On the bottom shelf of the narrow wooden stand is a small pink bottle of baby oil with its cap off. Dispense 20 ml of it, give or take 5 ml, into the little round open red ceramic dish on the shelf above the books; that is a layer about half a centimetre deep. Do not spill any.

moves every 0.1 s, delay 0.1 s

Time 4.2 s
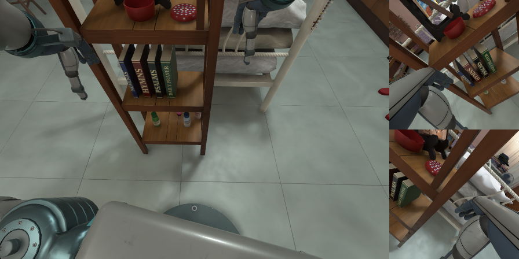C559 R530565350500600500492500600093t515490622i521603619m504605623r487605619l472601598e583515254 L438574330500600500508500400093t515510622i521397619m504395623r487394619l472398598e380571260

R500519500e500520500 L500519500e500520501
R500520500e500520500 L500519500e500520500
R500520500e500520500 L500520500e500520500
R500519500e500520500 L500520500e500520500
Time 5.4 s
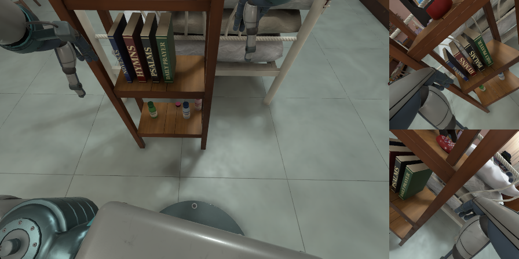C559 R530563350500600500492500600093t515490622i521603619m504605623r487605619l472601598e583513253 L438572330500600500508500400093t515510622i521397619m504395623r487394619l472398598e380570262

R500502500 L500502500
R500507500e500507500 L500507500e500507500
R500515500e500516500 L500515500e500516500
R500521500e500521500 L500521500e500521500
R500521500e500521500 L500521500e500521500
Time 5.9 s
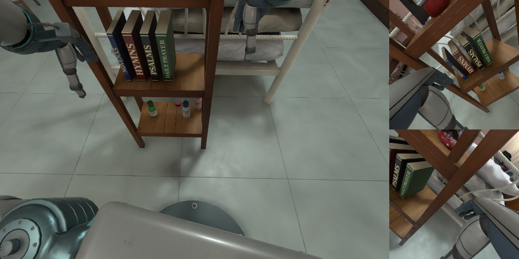C559 R530564350500600500492500600093t515490622i521603619m504605623r487605619l472601598e583515253 L438572330500600500508500400093t515510622i521397619m504395623r487394619l472398598e380571261

R500517500e500518500 L500517500e500518501
R500509500e500511500 L500510500e500511501
hold
hold
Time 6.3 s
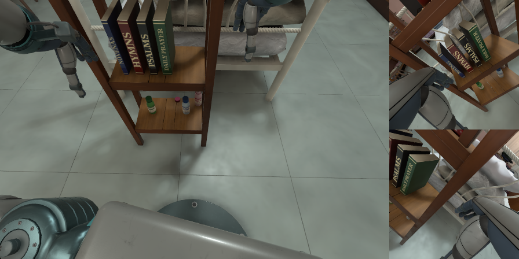C559 R530563350500600500492500600093t515490622i521603619m504605623r487605619l472601598e583513253 L438572330500600500508500400093t515510622i521397619m504395623r487394619l472398598e380570262

R500501500
hold
hold
L500500500
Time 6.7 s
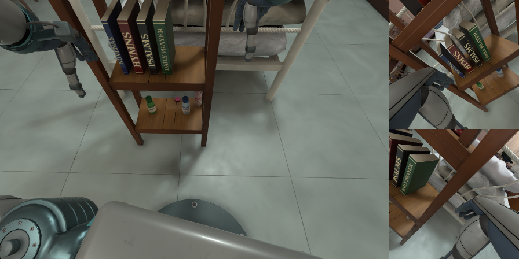C559 R530563350500600500492500600093t515490622i521603619m504605623r487605619l472601598e583514253 L438572330500600500508500400093t515510622i521397619m504395623r487394619l472398598e380570262

Ri501500500r500490503l500497501
Ri502500500m501500500r500466500l501481506
Ri502500500m502500500r502439482l505453501
Rm502500500r503442465l509439479
Rr505462460l509453470
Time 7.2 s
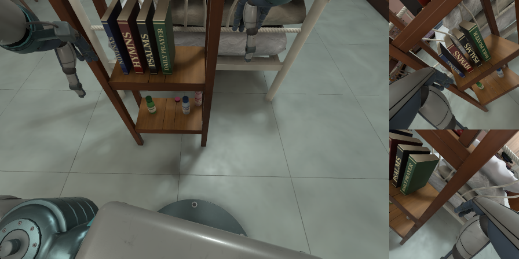C559 R530563350500600500492500600093t515490622i523603619m506605623r488546606l475556601e583514253 L438572330500600500508500400093t515510622i521397619m504395623r487394619l472398598e380570262

Rr504486474l507478475
Rr501495488l503495489
Rr500499495
R500502500l501499498 L500502500
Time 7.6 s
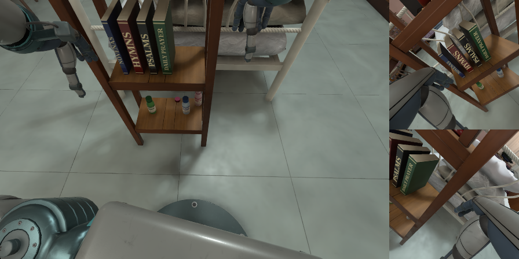C559 R530563350500600500492500600093t515490622i523603619m506605623r492532580l481534575e583514253 L438572330500600500508500400093t515510622i521397619m504395623r487394619l472398598e380570262

R500505500l501499498e500505500 L500505500e500505500
R500509500l501499497e500510500 L500509500e500510500
R500513500e500514500 L500513500e500514501
R500517500e500517500 L500517500e500517500
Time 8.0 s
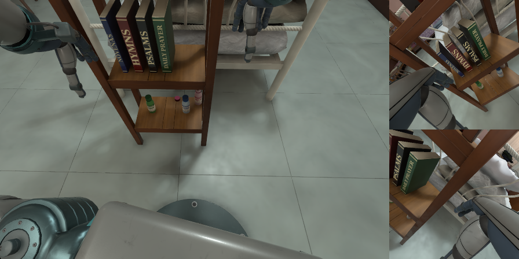C559 R530564350500600500492500600093t515490622i523603619m506605623r491532578l481532573e583514253 L438572330500600500508500400093t515510622i521397619m504395623r487394619l472398598e380570261

R500521500l501500498e500520500 L500521500e500520499
R500524500e500521501 L500524500e500521497
R500525500e501521501 L500525500e499521497
R500522500e500520500 L500522500e500520499
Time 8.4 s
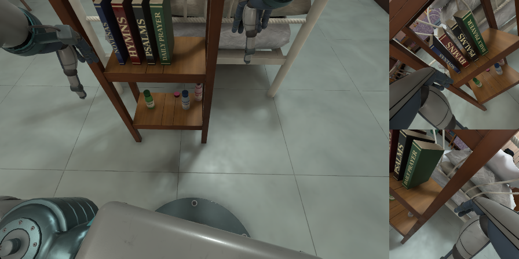C559 R530565350500600500492500600093t515490622i523603619m506605623r491532578l481532571e583514254 L438573330500600500508500400093t515510622i521397619m504395623r487394619l472398598e380570260

R500521500e500520500 L500521500e500520499
R500519500e500520500 L500520500e500520500
R500519500e500520500 L500519500e500520501
R500520500e500520500 L500520500e500520500
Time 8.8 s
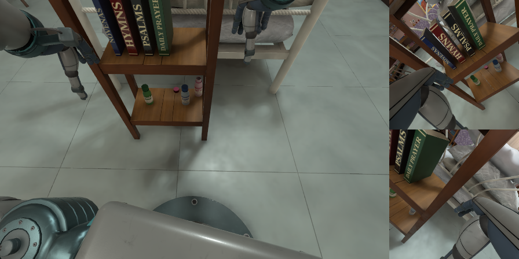C559 R530565350500600500492500600093t515490622i523603619m506605623r491532578l481532571e583514254 L438574330500600500508500400093t515510622i521397619m504395623r487394619l472398598e380570260

R500521500e500520500 L500520500e500520500
R500519500e500520500 L500519500e500519501
R500520500e500520500 L500520500e500520500
R500520500e500520500 L500520500e500521500
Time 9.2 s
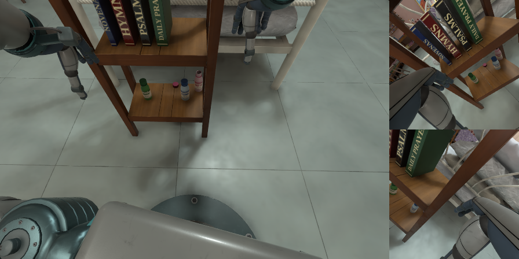C559 R530565350500600500492500600093t515490622i523603619m506605623r491532578l481532571e583514254 L438574330500600500508500400093t515510622i521397619m504395623r487394619l472398598e380570260

R500519500e500520500 L500519500e500520501
R500520500e500520500 L500520500e500520500
R500520500e500520500 L500520500e500520500
R500521500e500520500 L500521500e500520499
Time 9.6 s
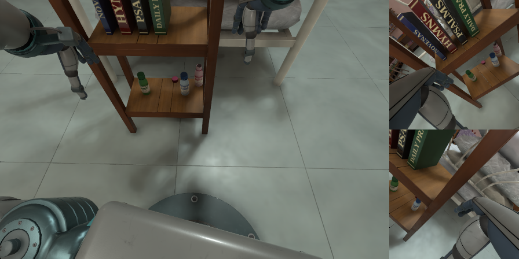C559 R530565350500600500492500600093t515490622i523603619m506605623r491532578l481532571e583514254 L438574330500600500508500400093t515510622i521397619m504395623r487394619l472398598e380570260

R500520500e500520500 L500520500e500520500
R500520500e500520500 L500520500e500520500
R500519500e500520500 L500519500e500520501
R500519500e500520500 L500519500e500520501
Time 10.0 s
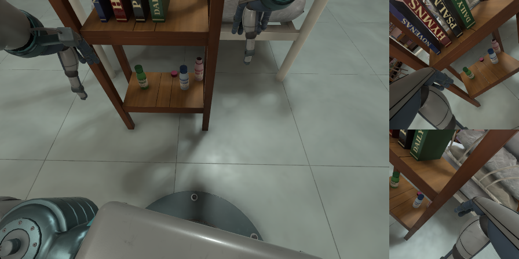C559 R530565350500600500492500600093t515490622i523603619m506605623r491532578l481532571e583514254 L438574330500600500508500400093t515510622i521397619m504395623r487394619l472398598e380570260

R500519500e500520500 L500519500e500520500
R500520500e500520500 L500521500e500520499
R500519500e500520500 L500520500e500520500
R500520500e500520500 L500520500e500520500
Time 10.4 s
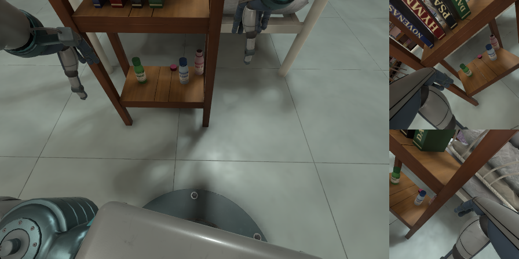C559 R530565350500600500492500600093t515490622i523603619m506605623r491532578l481532571e583514254 L438574330500600500508500400093t515510622i521397619m504395623r487394619l472398598e380570260

R500520500e500520500 L500519500e500520500
R500520500e500520500 L500519500e500520500
R500518500e499520500 L500518500e500520501
R500516500e499520499 L500516500e501520504
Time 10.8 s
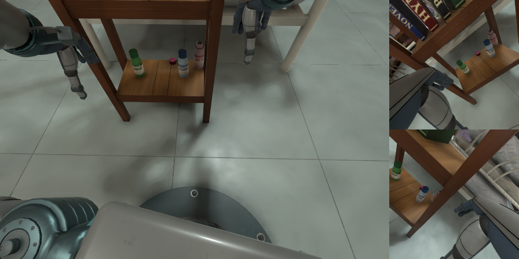C559 R530565350500600500492500600093t515490622i523603619m506605623r491532578l481532571e583514254 L438573330500600500508500400093t515510622i521397619m504395623r487394619l472398598e380570261

R500512500e499516499 L500512500e501516504
R500508500e499510500 L500508500e500509502
hold
hold
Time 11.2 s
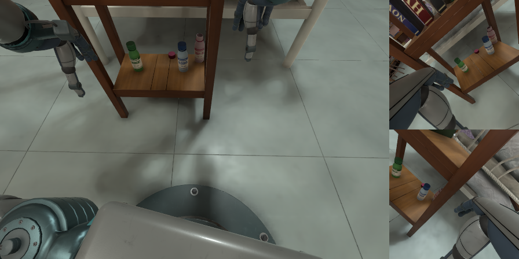C559 R530563350500600500492500600093t515490622i523603619m506605623r491532578l481532571e583513253 L438571330500600500508500400093t515510622i521397619m504395623r487394619l472398598e380570262

L500501500
hold
hold
R502504501504501503500t500505500i500496501m500495500
R503508501508502506500t500512500i500489503m500488500
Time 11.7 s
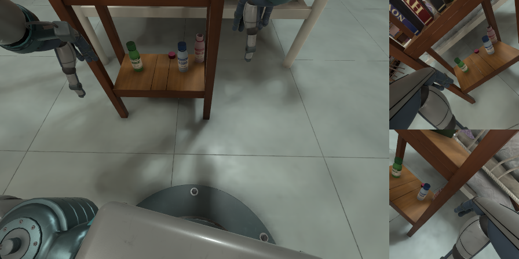C559 R530563350500600501492499600093t515490622i523603619m506605623r491532578l481532571e584514253 L438572330500600500508500400093t515510622i521397619m504395623r487394619l472398598e380570261

R505512501511502508500t500512500m500488500
R505513502512503509500t500511500m500488500
R504513502512503509500t500510500i500491501m500494500
R503513502512502509500t500510500i500487501m500496500r500499498l501500499e515506491
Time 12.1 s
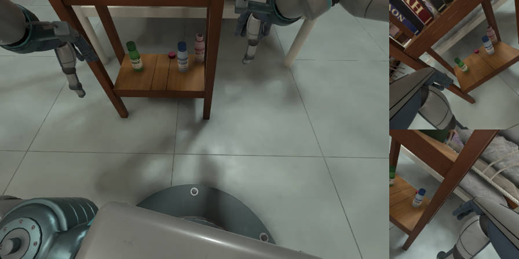C559 R531568351488598518498482598073t515504622i523593622m506591623r491532578l481532571e591516248 L438572330500600500508500400093t515510622i521397619m504395623r487394619l472398598e380570261

R502511502511502509500t500501500i500493501m500496500r500499500l501500500e517510496
R501510502510502509500t500499500m500495500e514510498
R501510502509502509500t500499500
R501509502509502508500t500502500
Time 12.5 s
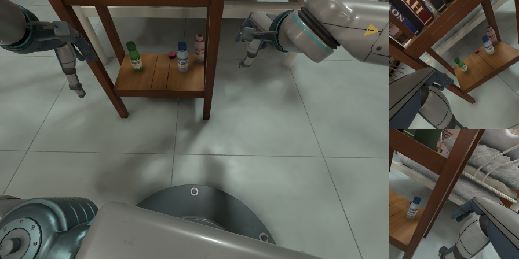C559 R532573352476591534504466594062t515508622i523584623m506585623r491531578l482532570e597520246 L438572330500600500508500400093t515510622i521397619m504395623r487394619l472398598e380570261

R500508501509503508500t500510499i500495500m500494499r500500498l501500499
R499509501508503508500t501524496i499487500m500487498r500499496l501499497
R498508502508503508500t500506500i500499500m500497500r500500499l501500500
R498508502509503508500t500493501i501505500m500505501r500500501l500501502
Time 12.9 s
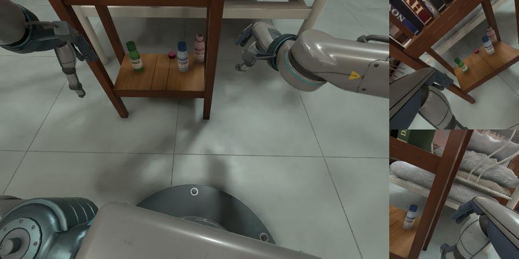C559 R531576353467583546512455589038t516523621i523576623m506576622r492531576l482532569e603527249 L438572330500600500508500400093t515510622i521397619m504395623r487394619l472398598e380570261

R498509501510503508500l500501502
R497509500511503509500
R494509499511504509500
R492510498512504510500
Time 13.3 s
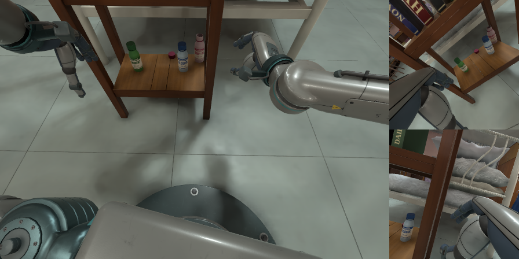C559 R530580354460570559523445580056t515512622i524584623m506583623r491531578l482532570e608537254 L438572330500600500508500400093t515510622i521397619m504395623r487394619l472398598e380570261

R490510497512504510500
R488510496512505511500
R484509493512506511500
R482508492511506511500
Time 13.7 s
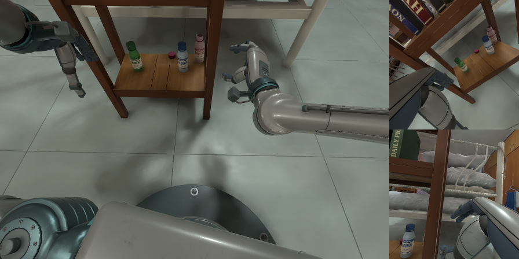C559 R525583353455551573538437568057t515512622i524584623m506584623r491531578l482532570e606544264 L438572330500600500508500400093t515510622i521397619m504395623r487394619l472398598e380570261

R479505491510505511500
R476503491509505510500
R472502493507506510500
R468500495506506512500
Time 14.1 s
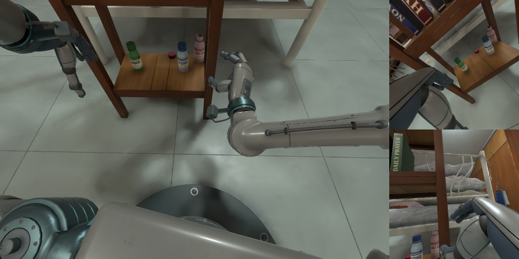C559 R515585349454533583553435555057t515512622i524584623m506584623r491531578l482532570e594545278 L438572330500600500508500400093t515510622i521397619m504395623r487394619l472398598e380570261

R462496501506507513500
R457493509505508515500
R456491519503508516500e446514525 L500500500
R459489528502508516500e453521520
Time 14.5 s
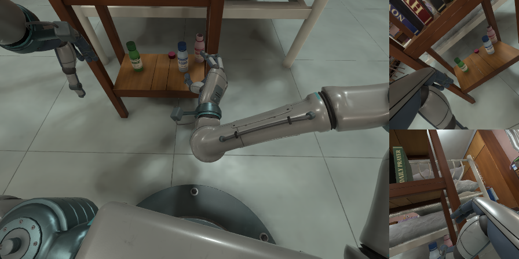C559 R497582351458517589571445544057t515512622i524584623m506584623r491531578l482532570e571549291 L438572330500600500508500400093t515510622i521397619m504395623r487394619l472398598e380570262

R466488537501508516500e461525515
R473487543500507516500
R483488548500506515500
R493489552500506515500
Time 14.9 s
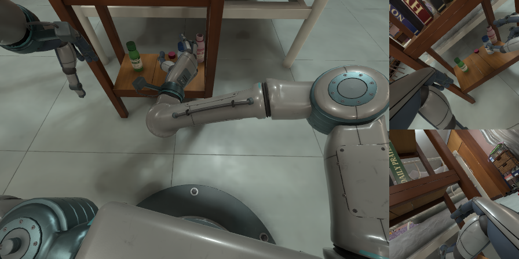C559 R483576368466506594587464534057t515512622i524584623m506584623r491531578l482532570e555560296 L438572330500600500508500400093t515510622i521397619m504395623r487394619l472398598e380570262

R505492551499506514500
R515495548498505513500
R523501541498505511500e496520501
R527505534498506508500
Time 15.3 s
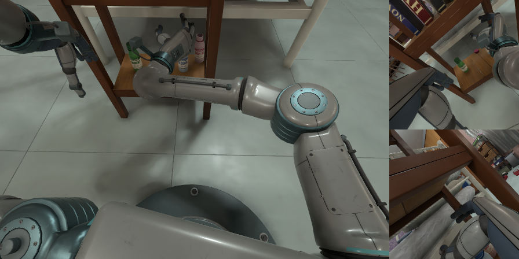C559 R487573390474502597595484526057t515512622i524584623m506584623r491531578l482532570e548570297 L438572330500600500508500400093t515510622i521397619m504395623r487394619l472398598e380570261

R527508525497505506500
R523509517497504505500
R514505509
R505502503
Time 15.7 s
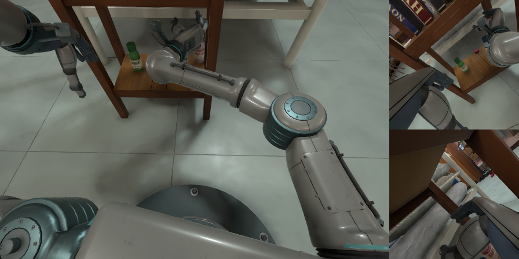C559 R497577399481504598598493519057t515512622i524584623m506584623r491531578l482532570e548573297 L438572330500600500508500400093t515510622i521397619m504395623r487394619l472398598e380570261

hold
hold
R507510503501502503500
R514519506501503507500
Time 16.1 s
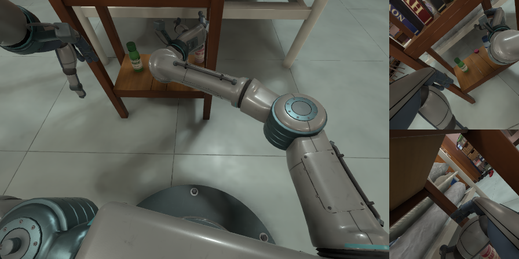C559 R498578400481503598598494519057t515512622i524584623m506584623r491531578l482532570e549574297 L438572330500600500508500400093t515510622i521397619m504395623r487394619l472398598e380570261

R516521507500503508500
R515517506499503508500
R514516505498503507500
R513517504498503505500
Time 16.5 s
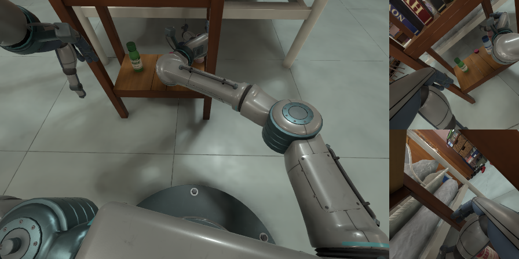C559 R505587402486502599599505514057t515512622i524584623m506584623r491531578l482532570e550579297 L438572330500600500508500400093t515510622i521397619m504395623r487394619l472398598e380570261

R510517502498502502500
R507517501497501499500
R503516501497501498500
R502515501498501498500
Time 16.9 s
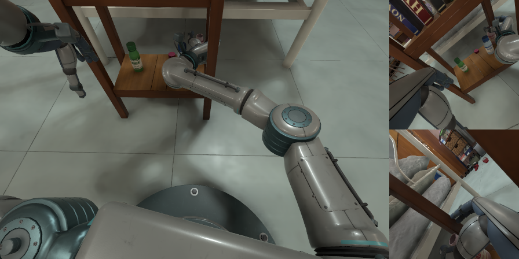C559 R509594403489505599599508511057t515512622i524584623m506584623r491531578l482532570e550581297 L438572330500600500508500400093t515510622i521397619m504395623r487394619l472398598e380570261

R500515500498500498500e496510500
R500515500498500498500
R500515501499501497500
R499514501499501497500
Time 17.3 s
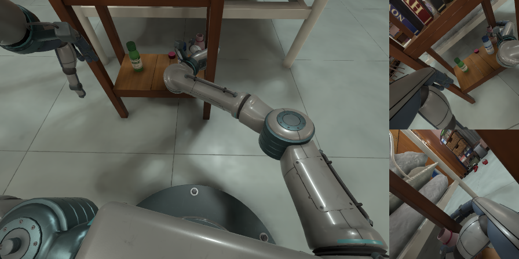C559 R509601404490508599599505510057t515512622i524584623m506584623r491531578l482532570e548585296 L438572330500600500508500400093t515510622i521397619m504395623r487394619l472398598e380570261

R498514502499501498500
R498511503499502498500
R498510504
R498508504499501499500
